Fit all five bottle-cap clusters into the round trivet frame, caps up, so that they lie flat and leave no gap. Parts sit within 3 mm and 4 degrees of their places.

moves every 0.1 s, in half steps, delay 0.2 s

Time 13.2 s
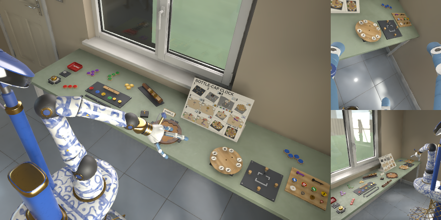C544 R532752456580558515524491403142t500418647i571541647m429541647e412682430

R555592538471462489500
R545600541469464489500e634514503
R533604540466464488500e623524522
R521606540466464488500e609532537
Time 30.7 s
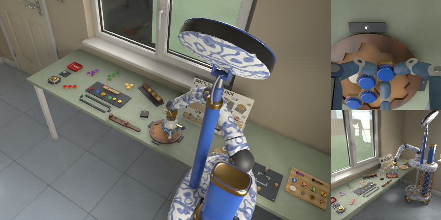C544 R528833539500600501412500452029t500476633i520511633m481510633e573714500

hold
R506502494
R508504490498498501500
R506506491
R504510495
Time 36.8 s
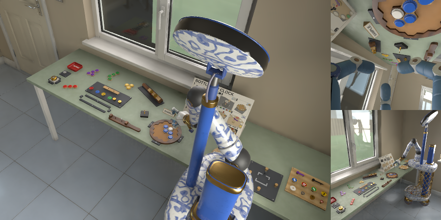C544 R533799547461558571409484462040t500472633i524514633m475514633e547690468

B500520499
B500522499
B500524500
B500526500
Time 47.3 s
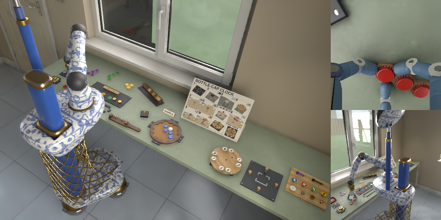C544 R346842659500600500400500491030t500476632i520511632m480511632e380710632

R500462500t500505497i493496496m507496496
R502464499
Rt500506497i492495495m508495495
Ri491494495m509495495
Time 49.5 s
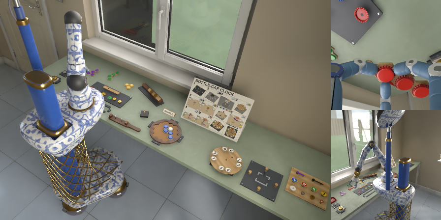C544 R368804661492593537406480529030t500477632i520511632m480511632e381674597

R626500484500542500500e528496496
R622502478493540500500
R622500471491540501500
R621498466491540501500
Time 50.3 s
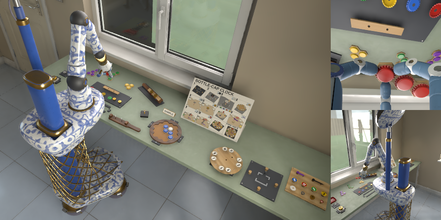C544 R418802651511592537438477575030t500477632i520511632m480511632e398672593

R608498439500540500500
R606498435502540499500
R605498431505542497500
R600498427507542496500
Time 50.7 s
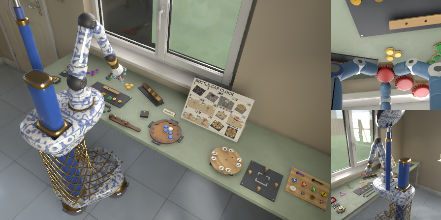C544 R442802639520593531464477590030t500477632i520511632m480511632e409672587

R597498422506542494500i488491491
R594498417507542493500
R590498415509542492500
R587498410509544492500
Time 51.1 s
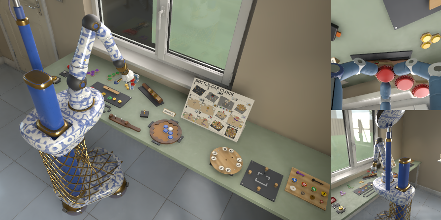C544 R465802622531591527493473596030t500477632i520511632m480511632e414673585

R582498406509548492500
R576500405510550493500e530512502
R565500412506542501500e536508479
R551502421500534512500m511491493
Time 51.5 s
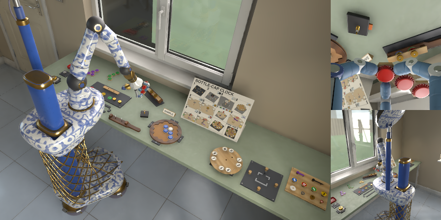C544 R486802599545587520528465590030t500477632i520511632m480511632e423675584

R544506428497530517500
R538514437496524519500
R532522446497520521500e557522393
R528526448497520521500
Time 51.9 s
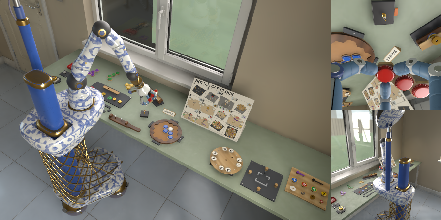C544 R496803584542590510550468580030t500476632i520511632m480511632e430676573

R521536452499520524500
R522558450502530532500
R523576447501538538500
R516580463500536533500
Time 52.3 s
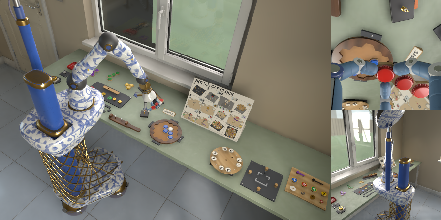C544 R502811571524597502569481570030t500476633i520510632m480510632e446686549

R509572477501530523500
R504562488500520514500
R500550493
R501530497498502501500
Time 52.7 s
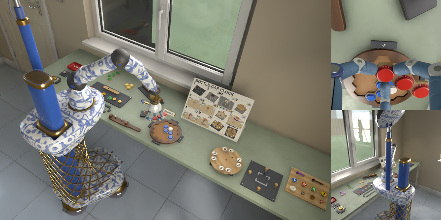C544 R505826564503600500586497551030t500476633i520510632m480510632e457699545

R500512500
R500504500
hold
hold
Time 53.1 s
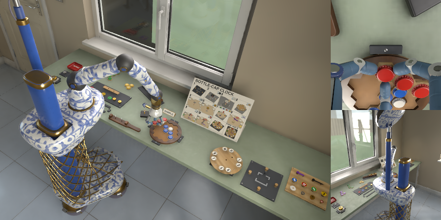C544 R505834563499600499588501548030t500476633i520510632m480510632e461705545

R502500499
R508502495t500510494i489491492
R515504490
R514506493501498502500
R508508497
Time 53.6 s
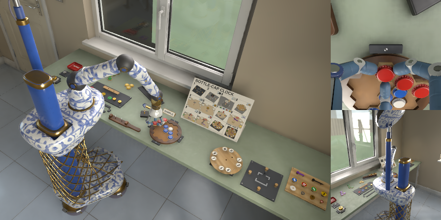C544 R506835562500600499588501548030t500476633i520510632m480510632e462706544

R503510498498500501500
R501510497
R500508500
R498506501
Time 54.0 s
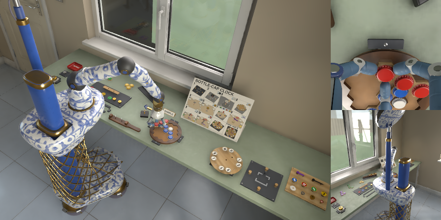C544 R508837561499600499587502548030t500476633i520510632m480510632e463709544

R498506501
R499504503
R500502500
R499502498
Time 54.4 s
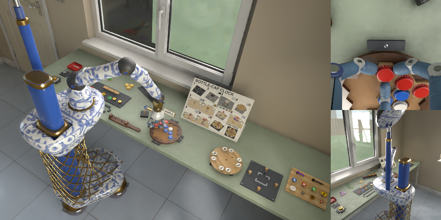C544 R507838561499600499587502548030t500476633i520510632m480510632e463709544

R501502497
hold
R503500501
R502500503
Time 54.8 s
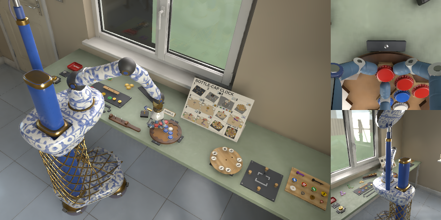C544 R507839561499600499587502548030t500476633i520510632m480510632e464710544

R499500503
R497502499
hold
R500502500
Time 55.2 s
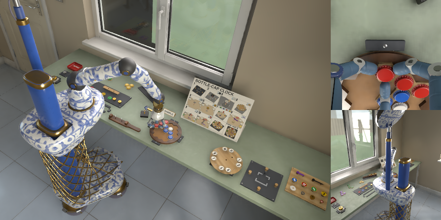C544 R508839561499600499587502548030t500476633i520510632m480510632e464710545

hold
R498500501t500508495i492493494m508494495
Rt500503498i497497498m503498498
Rt500499500i501500500m499500500
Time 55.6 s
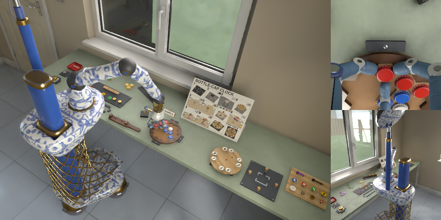C544 R508839561499600499587502548030t500476633i520510632m480510632e464710545

Rt500498500i501501500m499501500
Rt500497500i502501500m498501500
Rt500496500i504503500m496503500
hold
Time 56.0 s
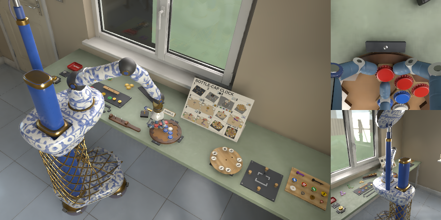C544 R507839561499600499587502548030t500475632i520510632m480510632e464710545

Ri503503500
Rm499502500
hold
hold
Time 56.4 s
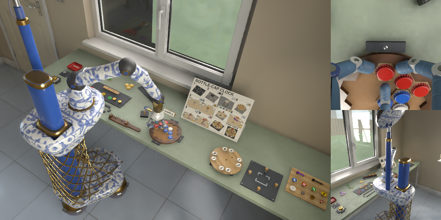C544 R507839561499600499587502548039t500472632i524513632m476513632e464710545

Rt500501500
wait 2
R499470503501502494500
R497440507502502489500
R491420515502504477500
R490410528503506467500
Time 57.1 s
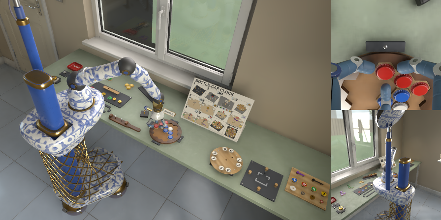C544 R507835561502600499588499548040t500472632i524514632m476514633e461704545

R484408544505500456500
R478412557506492451500
R470428575508486454500
R467446588511482459500e422464625
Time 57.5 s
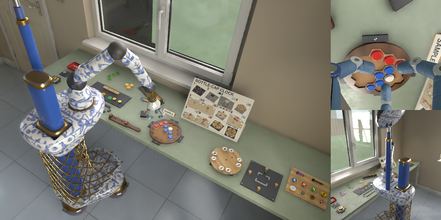C544 R506818567525597502586477546040t500472632i524514632m476514633e449688554

R463466596515482464500e439486600
R459484601516484470500e459500580
R455496606515486486500
R450500607512488500500
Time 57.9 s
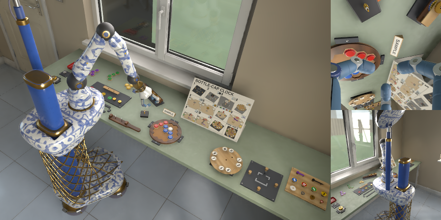C544 R498805589555582517566446552040t500472632i524514632m476514633e430679584

R445502605512488507500
R441500603513486508500
R437500601514486507500
R436500599514486507500
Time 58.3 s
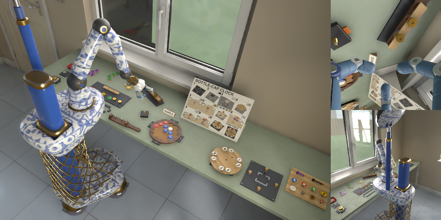C544 R487805613553579529561440552040t500472632i524514632m476514633e424678590

R432500597516488506500
R431500595519490507500
R427500593520490506500
R426502591522490507500
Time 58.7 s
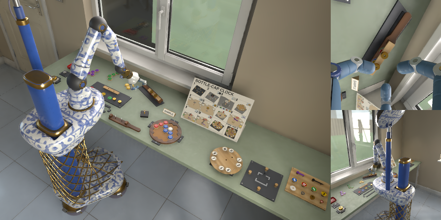C544 R472804635546578543559437551040t500472632i524514632m476514633e419679596

R422502589523490506500
R421500588528492506500
R419502584532492508500
R418502583533490510500
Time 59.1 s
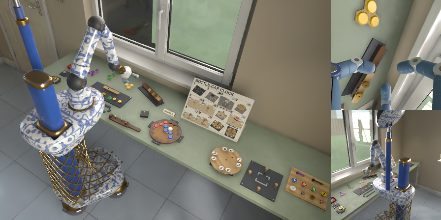C544 R457805653540573556559433545040t500472632i524514632m476514633e417681601

R417500581517492515500
R415500582493492526500
R417502578471492529500
R422506575455490527500
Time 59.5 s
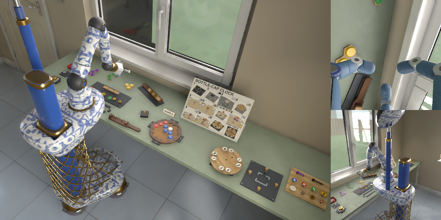C544 R439805672531563571562430535040t500472632i524514632m476514633e414686609

R423520569446488523500
R429536563442490521500
R440552554443496518500e440574580
R449566543445502515500e462600585
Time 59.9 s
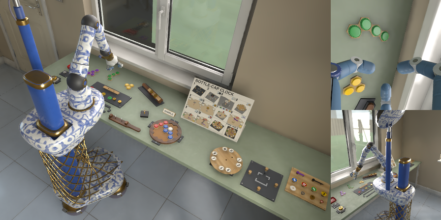C544 R421808688513586549571457556040t500472632i524514632m476514633e403686613

R465572530454506511500
R475568521464508507500
R486560512476508504500
R493552507489504502500
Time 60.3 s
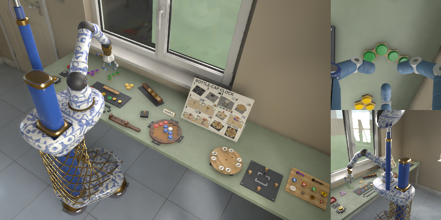C544 R409822697502599512574491567040t500472632i524514632m476514633e393706630

R498534504
R500512500500500500500
hold
hold
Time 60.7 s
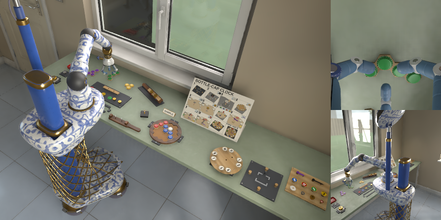C544 R407833699500600500576500564040t500472632i524514632m476514633e393720637

R501512497500498500500
R499526496
R499530496
R499526498
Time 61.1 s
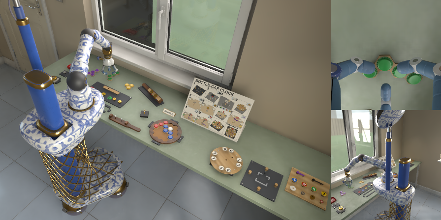C544 R407835698500600500576500565040t500472632i524514632m476514633e393721637

R500522500
R501514502
R500506500
hold
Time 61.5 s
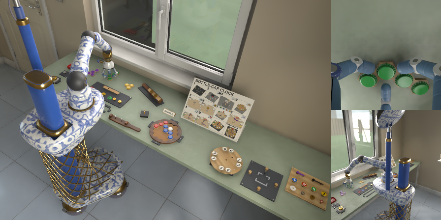C544 R407841698500600500576500565040t500472632i524514632m476514633e393725638

hold
Rt500503500i498499500m502499500
Rt500505500i496498500m504497500
hold
Rt500503500i496498500m504497500
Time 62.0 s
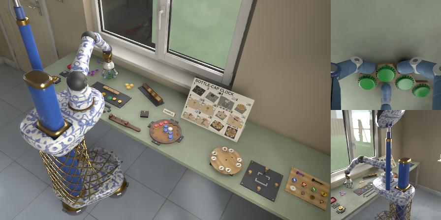C544 R407841698500600500576500565038t500474632i524514632m476514633e393725638

Rt500503500i496498500m504498500
Ri496498500m504498500
Rt500499499i498499499m502499499
Rt500503497i493496495m508496495
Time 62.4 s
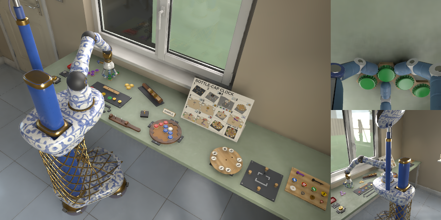C544 R407841698500600500576500565029t500478633i520512633m480511633e393725638

Rt500507495i488493492m513493491
Rt500509495i486493491m514493491
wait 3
R500494500
R500484500
R502470499
R502460499
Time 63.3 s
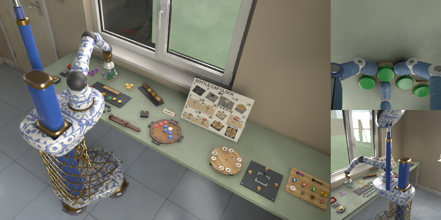C544 R407840698500600500576500565029t500477632i520511632m480511633e393723638

R500472500
hold
hold
hold
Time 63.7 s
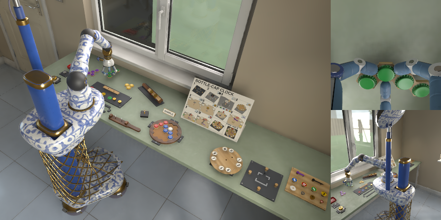C544 R407834698500600500576500565029t500477632i520511632m480511633e393720637

hold
hold
R502470496506502501500
R506440494513504498500
R516420487527510497500
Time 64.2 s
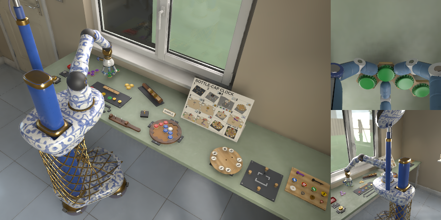C544 R407834698500600500576500565029t500477632i520511632m480511633e393720637

R525414479540514495500
R537416469551518493500
R546424460555518493500
R558440453557518492500
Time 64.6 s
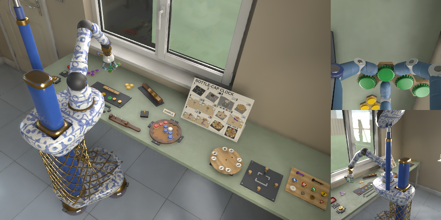C544 R411816695504597525581483556029t500477632i520511632m480511633e393701627

R569454445557520489500
R578470440554526488500
R582486435551530490500e583508470
R584496431538532496500e565516482
